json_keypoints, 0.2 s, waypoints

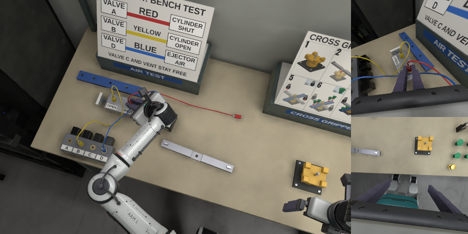R 300 -47 1118, 0 0 -100, 0 -100 0, 128. L 482 645 926, 20 68 -71, 96 -27 0, 15. Base. Camera 130 309 2024, 31 13 -94, 39 -92 1
{"right": {"points": [300.1, -47.3, 1238.3, 300.3, 27.1, 1118.6, 300.3, -120.9, 1118.1]}, "left": {"points": [458.7, 563.1, 1010.4, 498.9, 639.9, 925.7, 465.6, 649.4, 925.5]}, "base": [0.0, 0.0, 0.000]}

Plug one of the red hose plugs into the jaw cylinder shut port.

{"right": {"points": [301.4, -45.8, 1237.9, 301.4, 28.4, 1118.0, 301.4, -119.6, 1117.9]}, "left": {"points": [458.4, 563.1, 993.5, 490.6, 640.3, 906.8, 471.2, 645.9, 906.9]}, "base": [0.1, 0.1, 0.000]}
